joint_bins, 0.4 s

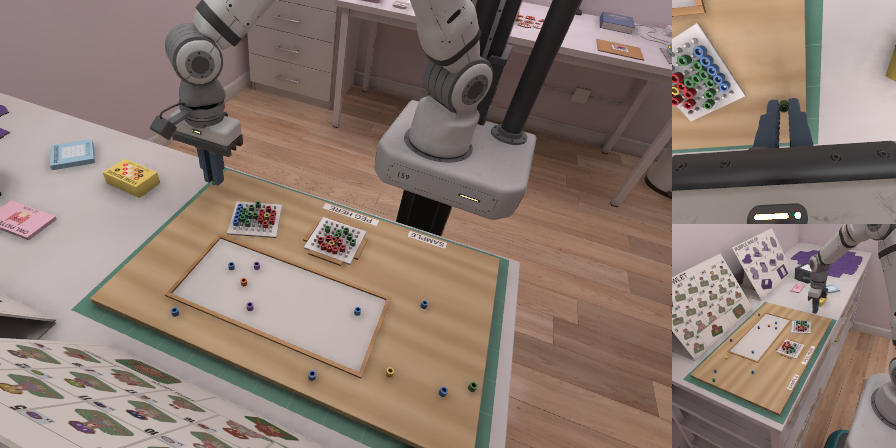R joints 38 31 102 0 48 -41, 481 -329 59, -1 0 -100, 7 -100 0, 9. Torso joints 410. Camera 944 99 528, -68 -26 -69, -43 90 8

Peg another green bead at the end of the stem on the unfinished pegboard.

103 105 163 128 116 153 17 128
